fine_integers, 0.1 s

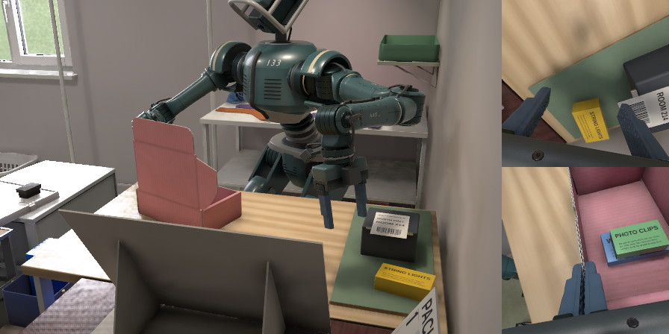R 450 17 67, -13 73 -67, 98 18 0, 2. L 433 586 130, 0 20 -98, -98 19 4, 81. Base. Camera 1232 1168 594, -63 -70 -34, -74 68 -2
44965,1691,6712,-15448,-18569,-6890,228,43282,58597,12978,-19009,23252,2363,8139,0,0,0

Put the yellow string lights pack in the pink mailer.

44974,1705,6727,-15419,-18549,-6920,0,42486,64814,12768,-21935,20099,2858,8139,4,3,-1
